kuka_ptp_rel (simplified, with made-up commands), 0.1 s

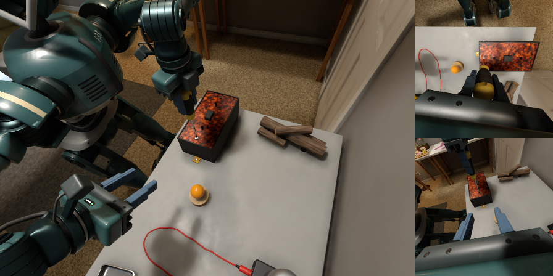R joints 70 93 -56 112 -38 71 -57, 379 -298 261, 22 79 -57, 96 -28 -1, 46. L joints 108 0 -82 77 -74 101 -125, 413 -78 253, 0 0 -100, 43 90 0, 33. Torso joints 305. Base. Camera 587 -409 628, -22 52 -82, 97 23 -11

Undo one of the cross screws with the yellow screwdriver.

L: PTP_REL {A1 0.16, A2 0.10, A3 -0.53, A4 0.14, A5 0.29, A6 -0.45, A7 5.82}
L: GRIP(0.0)
